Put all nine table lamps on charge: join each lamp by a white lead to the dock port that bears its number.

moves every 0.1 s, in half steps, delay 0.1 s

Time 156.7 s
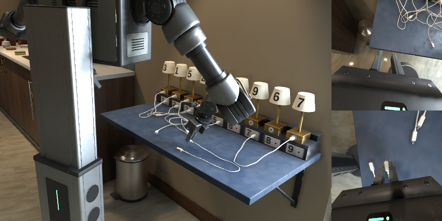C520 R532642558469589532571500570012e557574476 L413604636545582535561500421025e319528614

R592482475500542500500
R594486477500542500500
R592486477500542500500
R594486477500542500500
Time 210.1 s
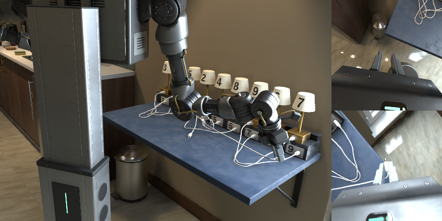C520 R602622480540591509521500402012e523590524 L386604629537582544577500436025e299528586

hold
hold
hold
hold
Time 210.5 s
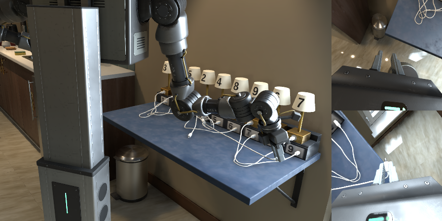C520 R602622480540591509521500402012e523590524 L386604629537582544577500436025e299528586

hold
hold
hold
hold
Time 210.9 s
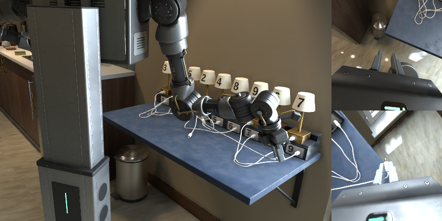C520 R602622480540591509521500402012e523590524 L386604629537582544577500436025e299528586

hold
hold
hold
hold
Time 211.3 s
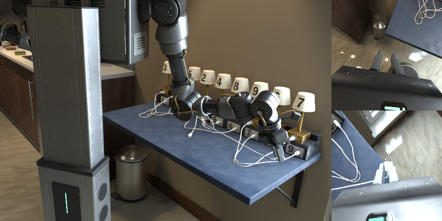C520 R602622480540591509521500402012e523590524 L386604629537582544577500436025e299528586

hold
hold
hold
hold
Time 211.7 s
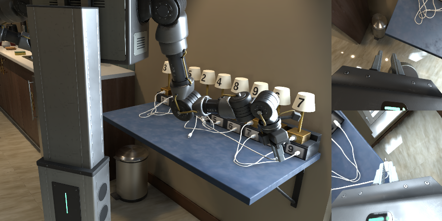C520 R602622480540591509521500402012e523590524 L386604629537582544577500436025e299528586

hold
hold
hold
hold
hold
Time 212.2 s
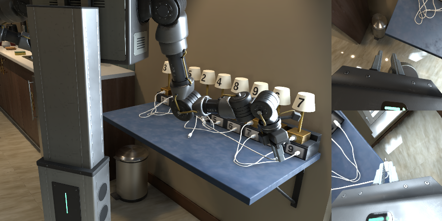C520 R602622480540591509521500402012e523590524 L386604629537582544577500436025e299528586

hold
hold
hold
hold
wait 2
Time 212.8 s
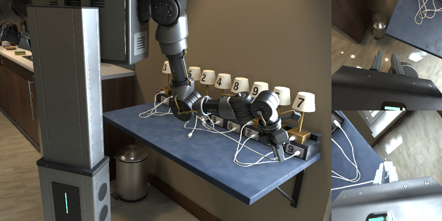C520 R602622480540591509521500402012e523590524 L386604629537582544577500436025e299528586

hold
hold
hold
hold
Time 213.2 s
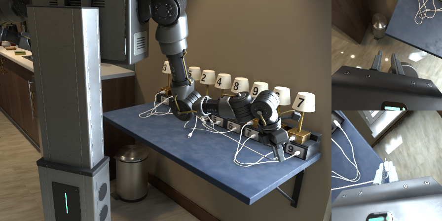C520 R602622480540591509521500402012e523590524 L386604629537582544577500436025e299528586

hold
hold
hold
hold
hold
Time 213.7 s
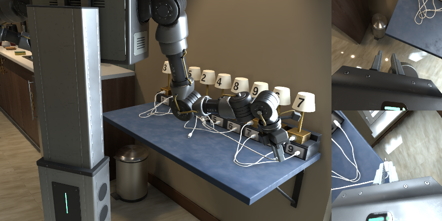C520 R602622480540591509521500402012e523590524 L386604629537582544577500436025e299528586

hold
hold
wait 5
R507494485498504500500
R512490471498508500500
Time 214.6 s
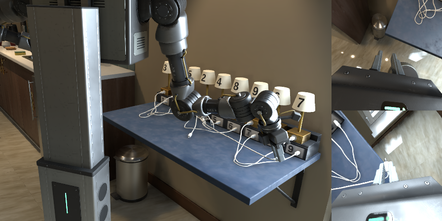C520 R602622480540591509521500402012e523590524 L386604629537582544577500436025e299528586

R517486463500510500500
R517488465500510500500
R512492475
hold
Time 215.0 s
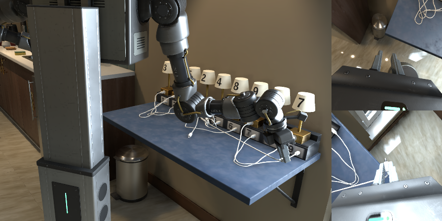C520 R605619474540591506515500401012e526590520 L386605629537582544577500436025e299528586

hold
hold
hold
hold
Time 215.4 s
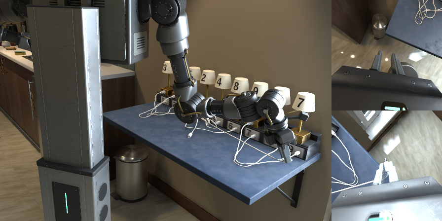C520 R605619473540591506514500401012e526590519 L386605629537582544577500436025e299528586

hold
hold
hold
hold
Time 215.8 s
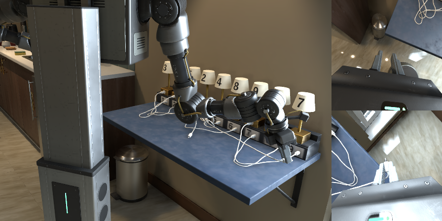C520 R605619473540591505514500401012e526590518 L386604629537582544577500436025e299528586

hold
hold
hold
hold
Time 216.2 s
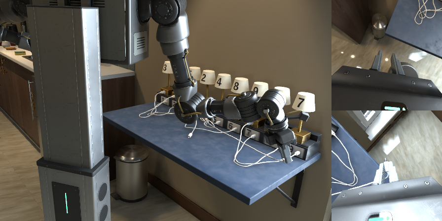C520 R605619473540591505514500401012e526590518 L386604629537582544577500436025e299528586

hold
hold
hold
hold
hold
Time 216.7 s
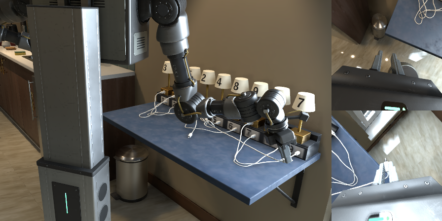C520 R605619473540591505514500401012e526590518 L386604629537582544577500436025e299528586

hold
hold
hold
hold
hold
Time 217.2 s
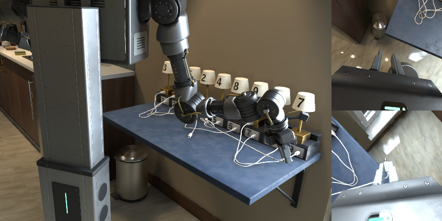C520 R605619473540591505514500401012e526590518 L386604629537582544577500436025e299528586

hold
hold
hold
hold
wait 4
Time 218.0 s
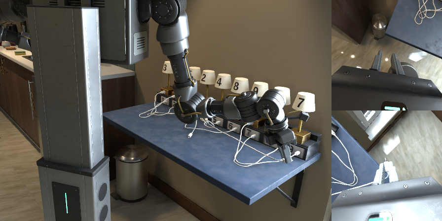C520 R605619473540591505514500401012e526590518 L386604629537582544577500436025e299528586

hold
hold
hold
hold
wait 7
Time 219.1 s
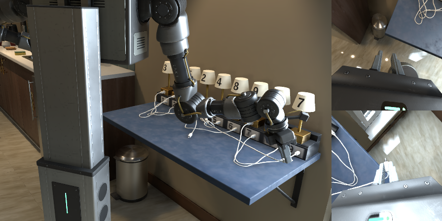C520 R605619473540591505514500401012e526590518 L386604629537582544577500436025e299528586

hold
hold
hold
hold
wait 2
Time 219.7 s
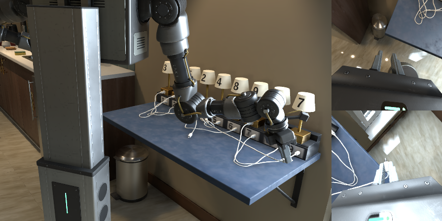C520 R605619473540591505514500401012e526590518 L386604629537582544577500436025e299528586

hold
R492508519
R485518541500498500500
R477528558
R477530564
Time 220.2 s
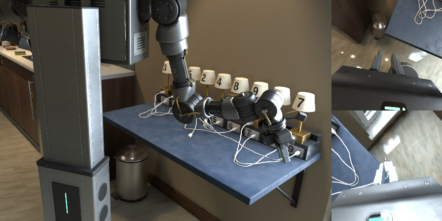C520 R604621476540591506515500401012e523591520 L386604629537582544577500436025e299528586

R474530568500498500500
R474530568
R477530566502496500500
R477532566
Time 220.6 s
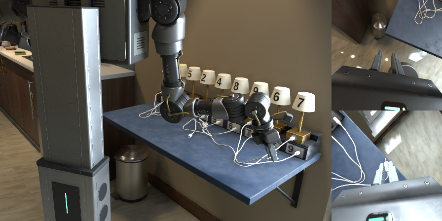C520 R599627491540591506516499401012e508592524 L386604629537582544577500436025e299528586

R479528563
R477526556500498500500
R487516535
R495506514
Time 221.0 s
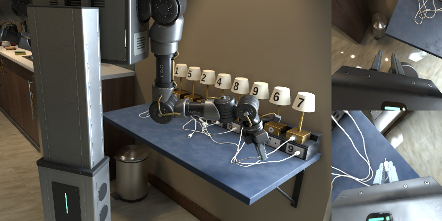C520 R595633503540591507518500402012e499593522 L386604629537582544577500436025e299528586

hold
hold
hold
R512494523500494500500
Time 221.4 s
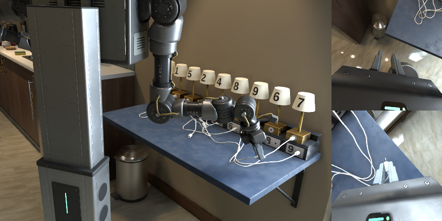C520 R594633504540591507518500402012e499593523 L386604629537582544577500436025e299528586

R524488548500488500500
R538486575500482500500
R545486588500478500500
R550486602502474500500
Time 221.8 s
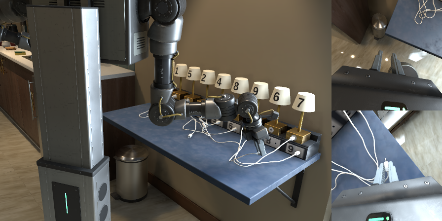C520 R598631512539591509525499403012e501594518 L386604629537582544577500436025e299528586

R550484604502472500500
R551484608502472500500
R550488604500474500500
R548506600500472500500
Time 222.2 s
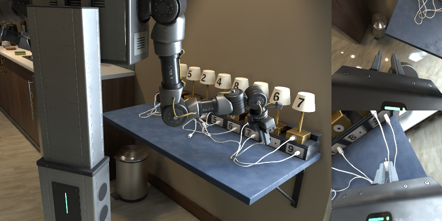C520 R610628534536592517543500410012e515592518 L386604629537582544577500436025e299528586

R545530590500470498500
R536562571502472498500
R526584548502476500500
R527574536502484500500
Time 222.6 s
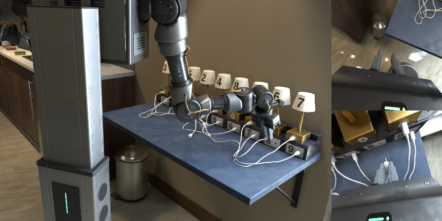C520 R617634549533591523558499419012e523590524 L386604629537582544577500436025e299528586

R529548532500490500500
R522522522
R509508509
hold
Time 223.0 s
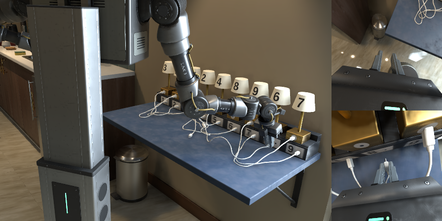C520 R623645556531592526565500424012e530587526 L386604629537582544577500436025e299528586

hold
hold
hold
hold
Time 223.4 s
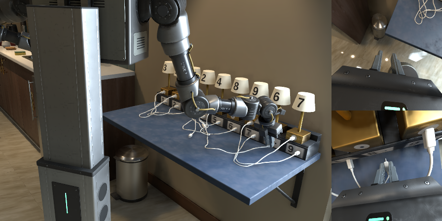C520 R623645556531591526565500424012e530587526 L386604629537582544577500436025e299528586

R500502498
hold
hold
R500500500
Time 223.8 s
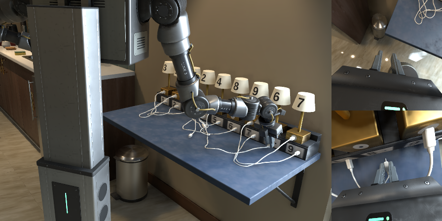C520 R623645556531591526565500424012e530587526 L386604629537582544577500436025e299528586

hold
hold
R512498503
R522496504
R525496508
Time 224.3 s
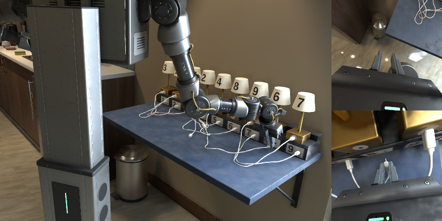C520 R625645556531591526565500424012e532586526 L386604629537582544577500436025e299528586

R519500510
R517500513
R515500513
R517500515
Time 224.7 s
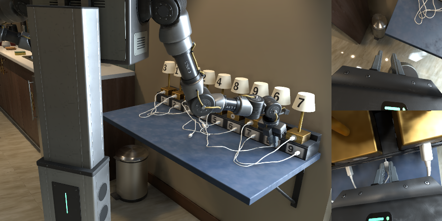C520 R628645558530592526565500424012e535585527 L386604629537582544577500436025e299528586

R521502516
R521504514
hold
hold
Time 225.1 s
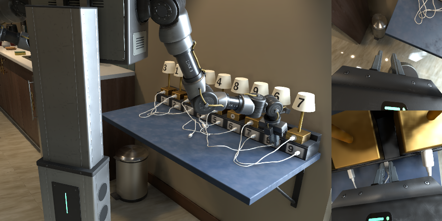C520 R629645560530592526565501424012e538583528 L385604629537582544577500436025e299528586

hold
R506502500
R500502496500500496513
hold
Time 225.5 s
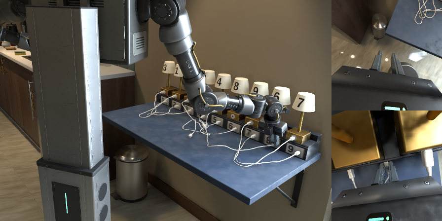C520 R629645560530592526565500424012e538584528 L385604629537582544577500436025e299528586

hold
hold
hold
Re503502484
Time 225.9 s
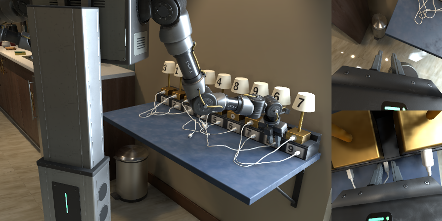C520 R629645559531591526565499424025e537584527 L386604629537582544577500436025e299528586

R500500500e509504467
Re516504453
Re520502451
Re524500452
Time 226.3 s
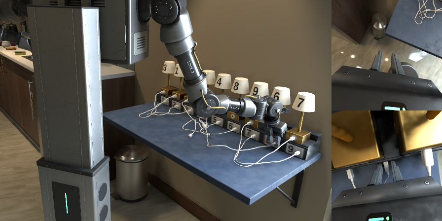C520 R629645559532591526565499424025e538585522 L386604629537582544577500436025e299528586

Re528496454
Re530492454
Re534488455
Re538484455
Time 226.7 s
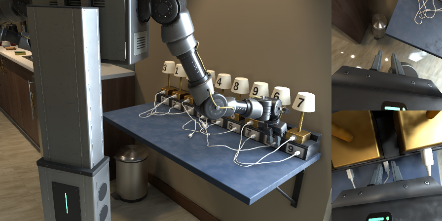C520 R629645559532591526565499424025e545584510 L386604629537582544577500436025e299528586

Re540480455
Re544476457
Re545474460
Re545470461
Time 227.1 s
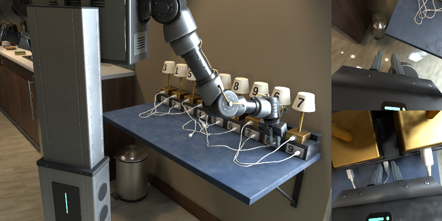C520 R629645559532591526565499424025e551581504 L386604629537582544577500436025e299528586

Re547466466
Re547462470
Re548460472
Re548458476
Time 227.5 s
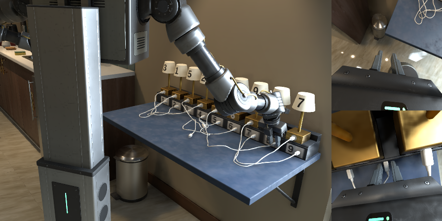C520 R629645559532591526565499424025e562572495 L386604629537582544577500436025e299528586

Re546456482
Re545452486
R498496500e543452487
R492478495e534460477
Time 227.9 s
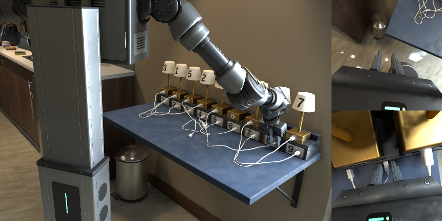C520 R629645559532591526565499424025e569566492 L386604629537582544577500436025e299528586

R485454493502496502500e525464466
R472430500502486502500e523462460
R461418515500474500500
R439432535500466500500
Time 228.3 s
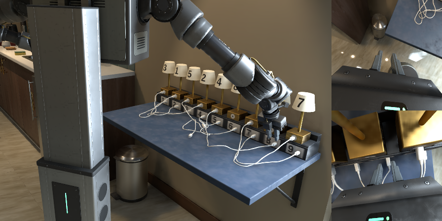C520 R624633559529591529571500429025e576556485 L386604629537582544577500436025e299528586

R420456550500464500500
R409476559502462500500
R407482561502462498500
R403484560502462500500
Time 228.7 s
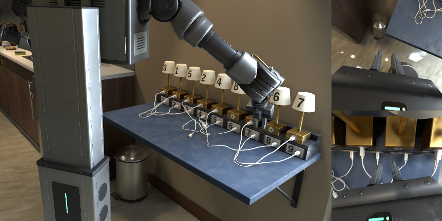C520 R607626570522591536586499449025e576556485 L386604629537582544577500436025e299528586

R403484558502464500500
R403482560504462500500
R405486561504462500500
R405486561502462500500
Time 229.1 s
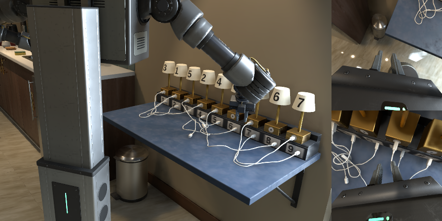C520 R591624580514590541595500469025e575558489 L386604629537582544577500436025e299528586

R405484561502462500500
R405484559502464500500
R403486558502464500500
R407498557502464500500
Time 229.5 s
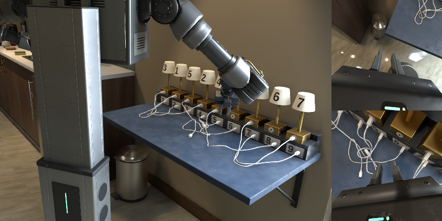C520 R572621592503590544600499494025e573562498 L386604629537582544577500436025e299528586

R416512551502464502500
R439536537502472502500
R462548523502482500500
R483540509500492500500
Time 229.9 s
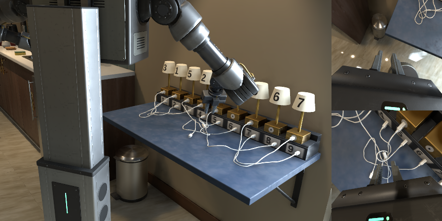C520 R557626602493589545599500516025e567568509 L386605629537582544577500436025e299528586

R496518502
hold
hold
hold
hold
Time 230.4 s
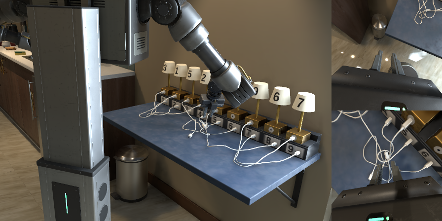C520 R556628602492589545598500518025e566569509 L386604629537582544577500436025e299528586

hold
hold
R500498500
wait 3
R500504506490498499492
R497508514478498496500
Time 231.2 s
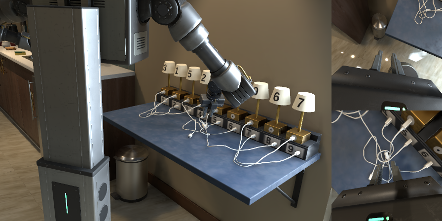C520 R556628602492589545598500517025e566569509 L386604629537582544577500436025e299528586

R496510524470500494500e498480598
R494512526466500493500e499470608
R496512524464500493500e497462612
R496510520466500493500e489458611
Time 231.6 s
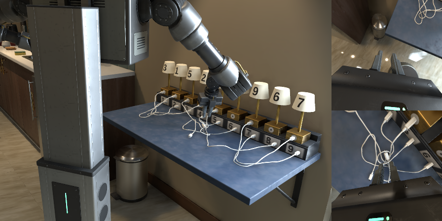C520 R555630606495596529598500518017e566565525 L386604629537582544577500436025e299528586

R499508518468500493500e486458601
R499506516474500496500e485458589
R499504510484500497500e490472555
hold
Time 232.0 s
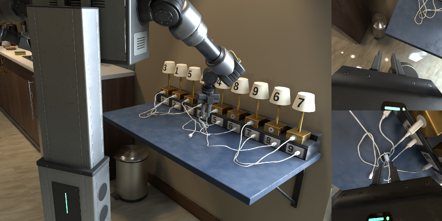C520 R555632609498600508598500518017e564557545 L386604629537582544577500436025e299529586

R500500500498500500500
R500500498
hold
hold
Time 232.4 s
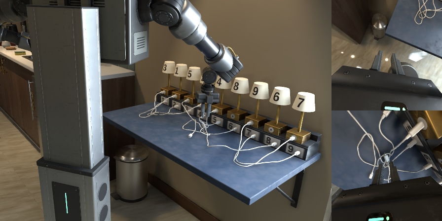C520 R555632610499600505598500518017e563556548 L386604629537582544577500436025e299528586

hold
hold
R498500500
hold
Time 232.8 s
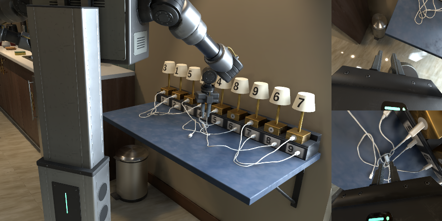C520 R555632610499600505598500518017e563556548 L386604629537582544577500436025e299528586

hold
hold
R502502496514500501503e521506462
R503502490528500504500
R503502484536500507500e546514399
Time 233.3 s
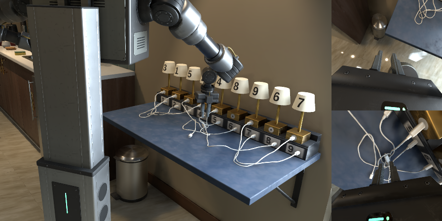C520 R554633610499600508598500518017e564556546 L386605629537582544577500436025e299528586

R503500484536500507500
R503502486536500507500
R503504490534500507500
R502514502524500506500
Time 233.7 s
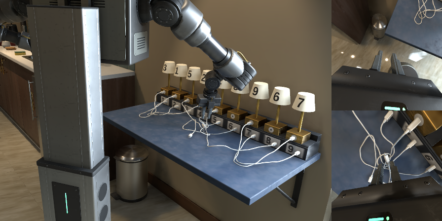C520 R555633607494594533598500518020e572559522 L386604629537582544577500436025e299528586

R499530512512500503500
R495544518
R495548518
R495540514
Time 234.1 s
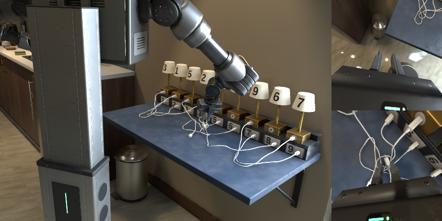C520 R555638609492591540598500518020e571562521 L386604629537582544577500436025e299528586

R497530508
R498516502
R500506500
hold
